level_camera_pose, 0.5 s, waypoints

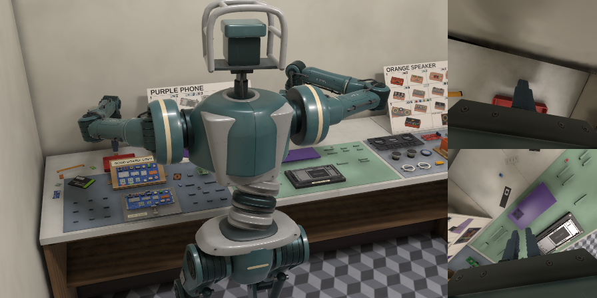R 264 793 1671, -1 100 1, 97 1 -24, 15. L -431 927 1698, -5 99 14, 96 1 28, 0. Base. Camera 953, 0 48 88, 100 -1 0
R566698668499600501597501476015 L392732675495599514596501528000 B500500500

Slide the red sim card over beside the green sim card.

L392735675495599515596500527000
